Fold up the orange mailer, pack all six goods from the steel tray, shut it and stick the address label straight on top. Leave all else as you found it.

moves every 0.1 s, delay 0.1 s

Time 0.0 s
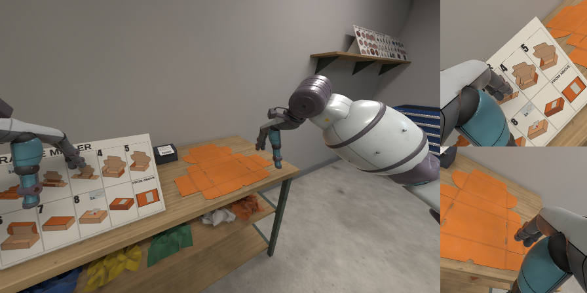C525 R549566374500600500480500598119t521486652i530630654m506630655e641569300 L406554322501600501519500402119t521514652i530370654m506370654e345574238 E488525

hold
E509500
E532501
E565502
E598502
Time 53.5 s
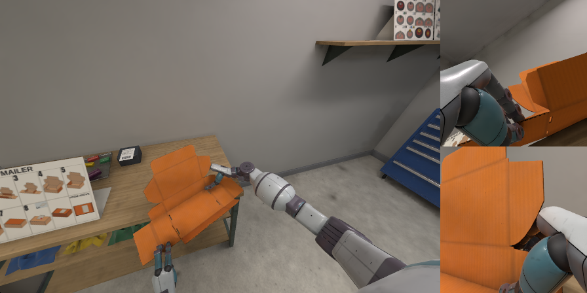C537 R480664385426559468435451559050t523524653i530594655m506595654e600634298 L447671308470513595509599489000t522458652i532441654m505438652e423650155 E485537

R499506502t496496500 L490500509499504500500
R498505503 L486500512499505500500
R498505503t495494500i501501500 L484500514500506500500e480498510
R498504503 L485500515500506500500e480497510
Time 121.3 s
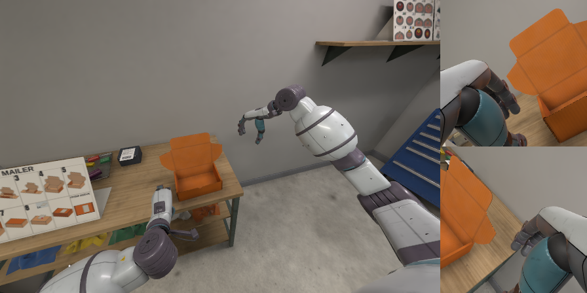C537 R544591403493600504429492570076t521510653i530606655m506606655e629599309 L450637336480579558527561426026t521467654i530421655m506421655e367625228 E485537

R528466519502492499500 Lt500493500i500505500m500505500
R518479512501495499500 Lt500495500m500504500
Lt500497499i500503499m500502499
Lt501490498i500506498m500503499
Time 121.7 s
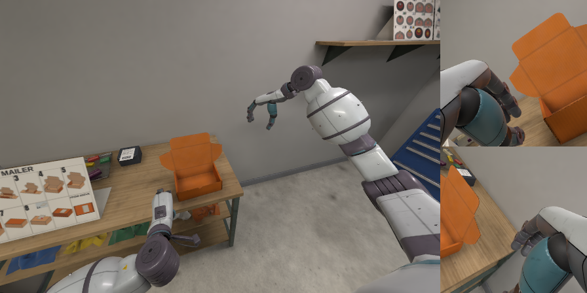C537 R551583407493600505425492566076t521510653i530606655m506606655e629593313 L450638335479579558527562426014t521460653i530426654m506424654e367626228 E485537

Lt500498500i500500499m500501500
R500501500 Li500498500
Li500497501
R500503501
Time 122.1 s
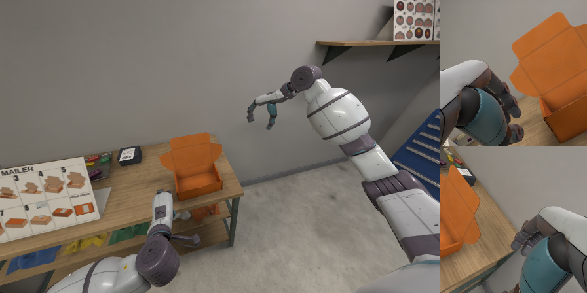C537 R551583407494600505425492566076t521510653i530606655m506606655e629593313 L450638336479579558527562426012t521458653i530425654m506425654e367626228 E485537

hold
R500503501
hold
hold
R500501500
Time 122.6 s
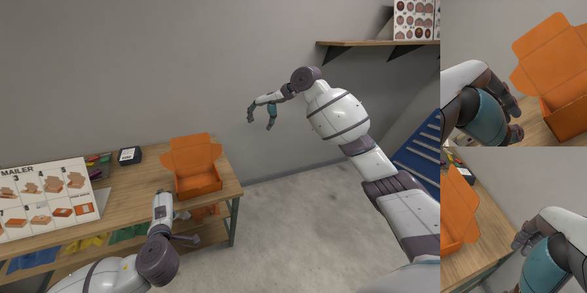C537 R551584408494600505425492566076t521510653i530606655m506606655e629593313 L450638335479579558527562426013t521458653i530425655m506425655e367626228 E485537

B501501501
B502503503
B505507506
B508510509
B511514512
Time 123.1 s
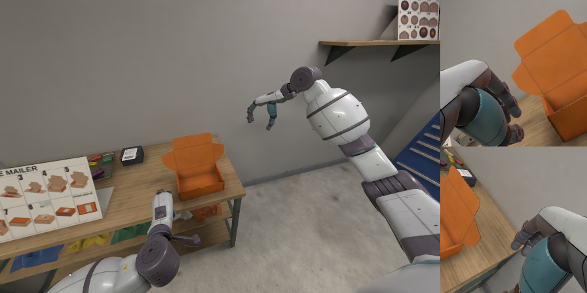C537 R551584408493600505425491566076t521510653i530606655m506606655e629593313 L450638336479579558527562426013t521458653i530425655m506425655e367626228 E485537

B513517515
B515521517
B517523520
B520526522
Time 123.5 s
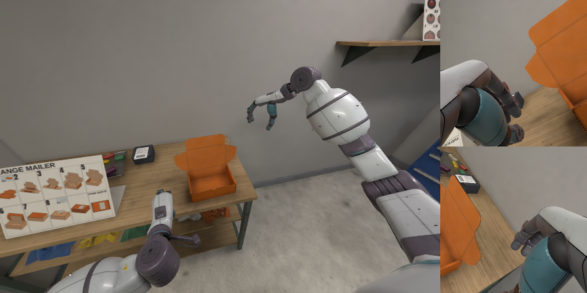C537 R551584408493600505425492566076t521510653i530606655m506606655e629593313 L450638335479579558527562426013t521458653i530425655m506425655e367626228 E485537

B522529525
B523532527
B524533529
B526535530
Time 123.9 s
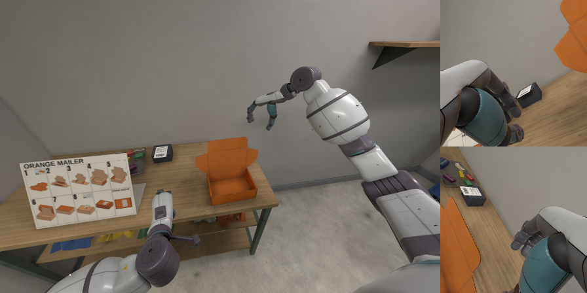C537 R551584408494600505425492566076t521510653i530606655m506606655e629593312 L450638335479579558527561426013t521458653i530425655m506425655e367626227 E485537

B527537531
B528538532
B528539533
B529540534
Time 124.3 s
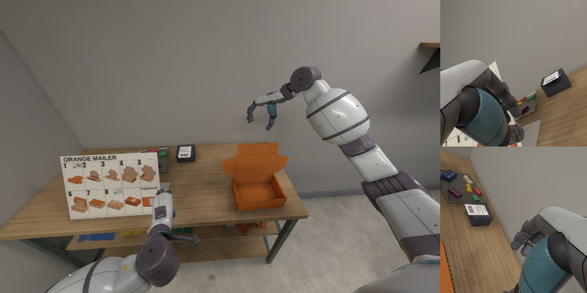C537 R551584408494600505425492566076t521510653i530606655m506606655e629593312 L450638335479579558527561426013t521458653i530425655m506425655e367626227 E485537

B529540534
B529540534
B528539534
B528538533
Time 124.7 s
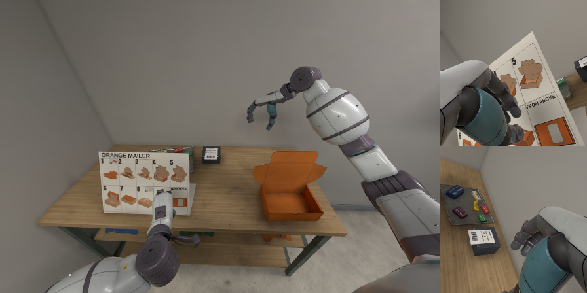C537 R551584408494600505425492566076t521510653i530606655m506606655e629593312 L450638335479579558527561426013t521458653i530425655m506425655e367626227 E485537

B528538532
B527537531
B525535530
B524532528
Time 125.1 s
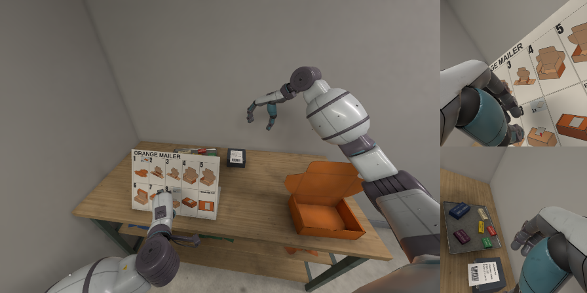C537 R551584408494600505425492566076t521510653i530606655m506606655e630593312 L450638335479579558527561426013t521458653i530425655m506425655e368626227 E485537

B522530526
B520528524
B519525521
B517522519
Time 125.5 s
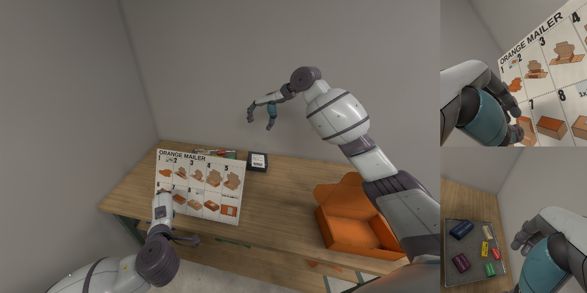C537 R551584408494600505425492566076t521510653i530606655m506606655e629593313 L450638335479579558527561426013t521458653i530425655m506425655e367626228 E485537

B514519517
B512515514
B509512510
B507509507
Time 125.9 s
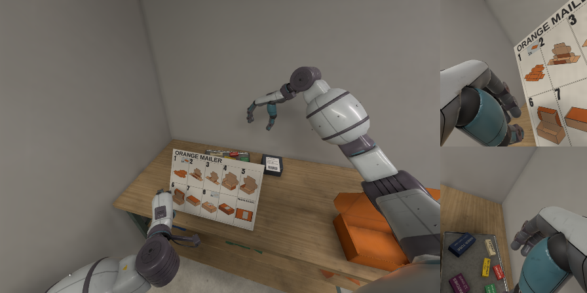C537 R551584408494600505425492566076t521510653i530606655m506606655e630593312 L450638335479579558527561426013t521458653i530425655m506425655e368626227 E485537

B504506505
hold
hold
hold
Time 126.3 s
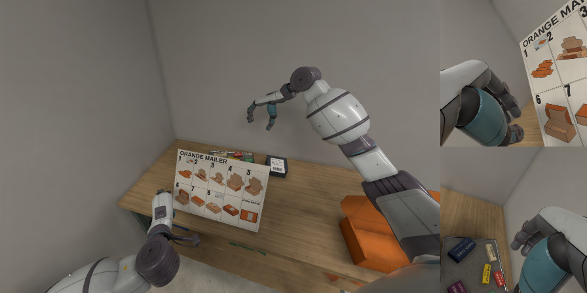C537 R551584408494600505425492566076t521510653i530606655m506606655e630593313 L450638335479579558527561426013t521458653i530425655m506425655e368626228 E485537

hold
hold
hold
E497501
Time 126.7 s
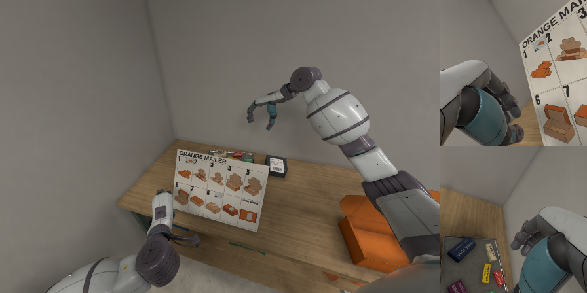C537 R551584408494600505425492566076t521510653i530606655m506606655e629593313 L450638335479579558527561426013t521458653i530425655m506425655e367626228 E485537

E479507
E449515
E420524
E407528
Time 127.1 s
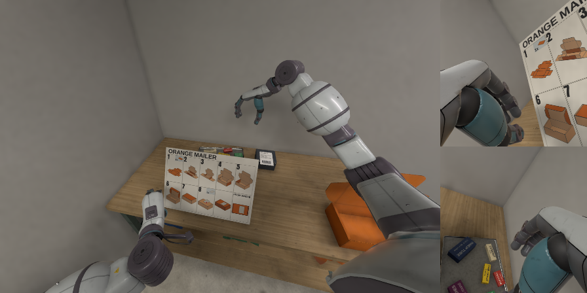C540 R519583414493600504415492552076t521510653i530606655m506606655e613592333 L432637326470579553539562432013t521458653i530425655m506425655e369625205 E475540

E416525
E445516
hold
hold
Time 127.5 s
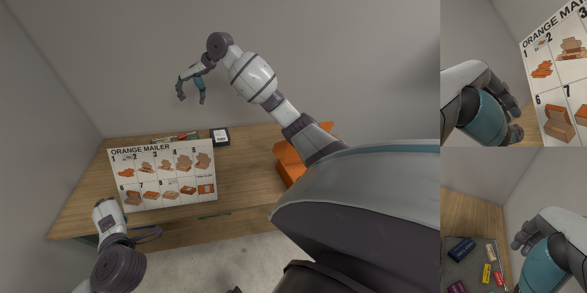C545 R466581412492600502404492526076t521510653i530606655m506606655e578590361 L407635303456579543557561445013t521458653i530425655m506425655e381623169 E459545

hold
hold
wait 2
R485505495500489499500
R471510491501478499500
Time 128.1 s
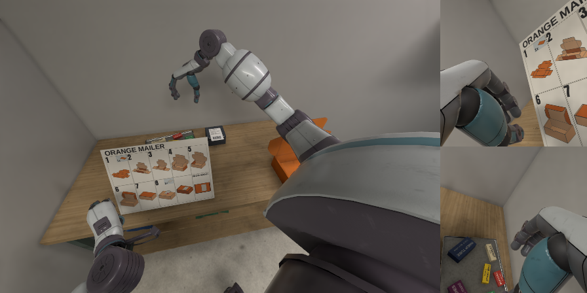C545 R463581412492600502403492523076t521510653i530606655m506606655e574590363 L406635302455579542558562446013t521458653i530425655m506425655e381623168 E458545

R463512489501474499500
R463512489501474498500
R464512488501474498500
R465511488500474499500
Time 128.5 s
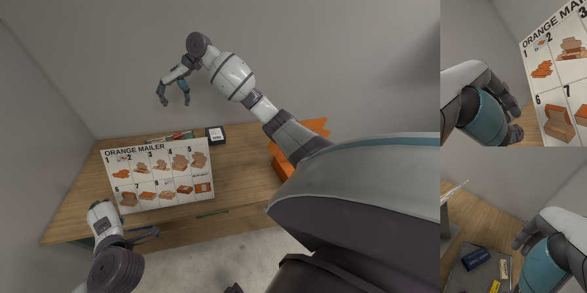C545 R448586407494600500401494484076t521510653i530606655m506606655e556590366 L406635302455579542558562446013t521458653i530425655m506425655e382623168 E458545

R466511488500474499500
R465511489501474498500
R464512489501474498500
R464511489501474498500
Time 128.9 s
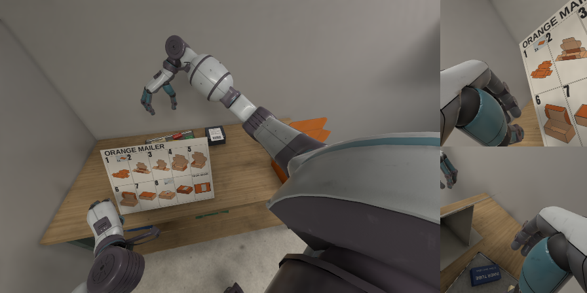C545 R433591402496600499415497447076t521510653i530606655m506606655e535587367 L406635302455579542558562446013t521458653i530425655m506425655e381623168 E458545

R465512488501474498500
R465511488501474499500e453478497
R465512488501474499500e454472497
R468510490501476498500e456470496
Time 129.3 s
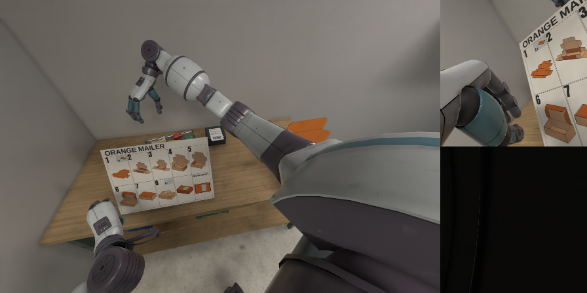C545 R417597397499600499443498418076t521510653i530606655m506606655e514578365 L406635302455579542558562446013t521458653i530425655m506425655e381623168 E458545

R480507493501486499500e472481497
R493502498501495500500
hold
hold
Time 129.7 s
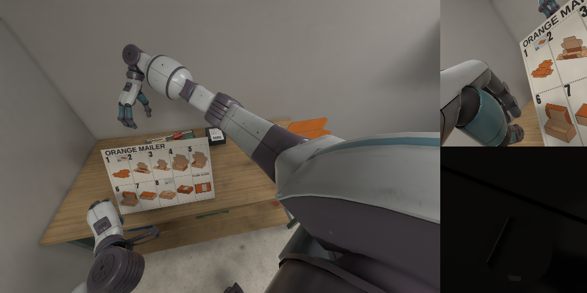C545 R410599395500600500459500409076t521510653i530606655m506606655e507573365 L406635302455579542558562446013t521458653i530425655m506425655e382623168 E458545

hold
hold
R498499500
R499498500
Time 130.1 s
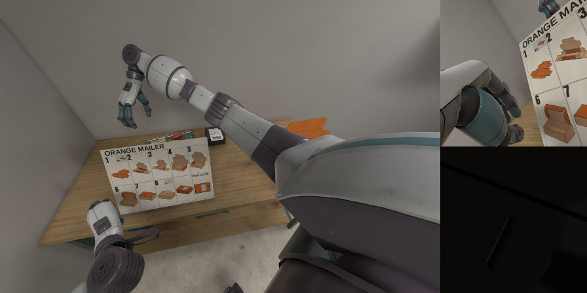C545 R410599395500600500459500409076t521510653i530606655m506606655e506573365 L406635302455579542558561446013t521458653i530425655m506425655e381623168 E458545

hold
R501499500
hold
hold
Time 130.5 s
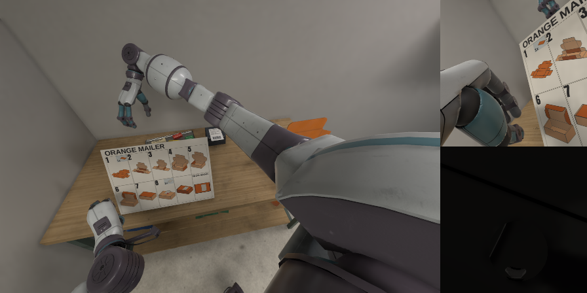C545 R410599395500600500459500409076t521510653i530606655m506606655e506573365 L406635302455579542558562446013t521458653i530425655m506425655e381623168 E458545

Re503497502
Re507489506
Re510482509
Re511479509
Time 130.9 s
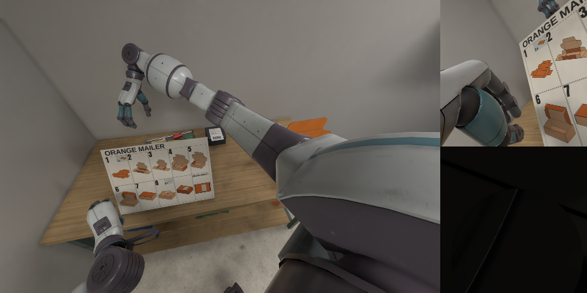C545 R410599395500600500459500409076t521510653i530606655m506606655e509568367 L406635302455579542558561446013t521458653i530425655m506425655e381623168 E458545

Re510480508
R500500500e509479507
Re508478506
Re507478505
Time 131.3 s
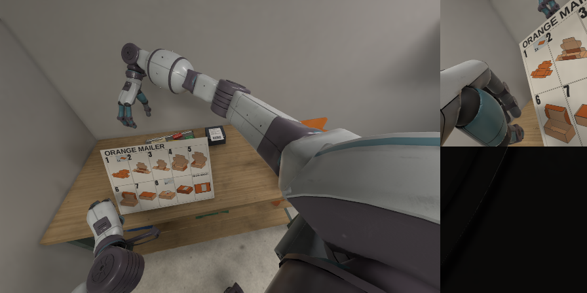C545 R410599395500600500459500409076t521510653i530606655m506606655e512559370 L406635302455579542558562446013t521458653i530425655m506425655e381623168 E458545

Re506478505
Re505478504
Re504478503
Re503477502
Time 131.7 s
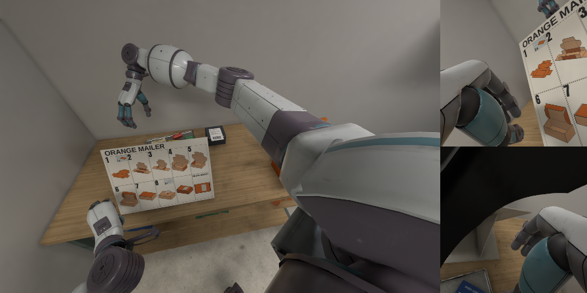C545 R410599395500600500459500409076t521510653i530606655m506606655e514549371 L406635302455579542558562446013t521458653i530425655m506425655e381623168 E458545

Re502477501
Re501477501
Re500477500
Re499478499
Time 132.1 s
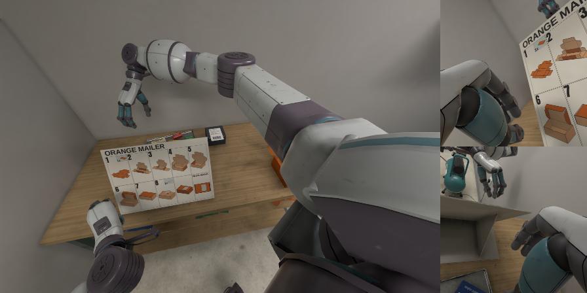C545 R410599395500600500459500409076t521510653i530606655m506606655e515539372 L406635302455579542558561446013t521458653i530425655m506425655e381623168 E458545

R500499500e498477498
Re497478497
Re496480497
hold
